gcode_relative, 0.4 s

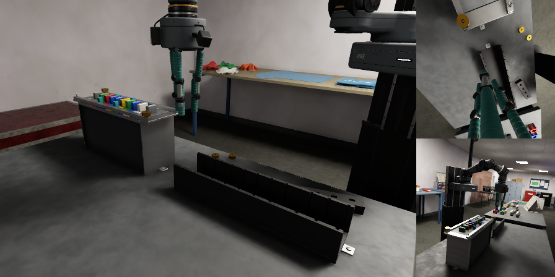R 715 -18 244, -1 0 -100, -58 -81 1, 31. Base. Camera 893 591 408, -34 -87 -36, -93 36 2

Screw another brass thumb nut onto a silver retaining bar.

G91 G1 X-24.8 Y-17.0 Z0.2 A0.0 B0.0 C5.0 S42.1
M100 (base) -0.2 0.3 0.0
